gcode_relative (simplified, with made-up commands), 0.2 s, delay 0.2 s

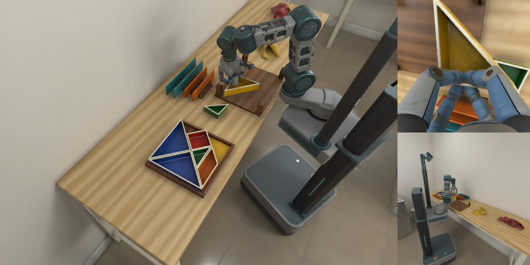R 388 314 141, 3 -26 -97, 31 92 -24, 6, tips 0 -12 156, 12 0 157, 0 13 157, -12 0 157. Base. Camera -268 990 963, 48 -36 -80, -58 -82 2

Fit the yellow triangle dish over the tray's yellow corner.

G91 G1 X-27.0 Y24.3 Z0.1 A0.0 B0.0 C-12.9 S0.0
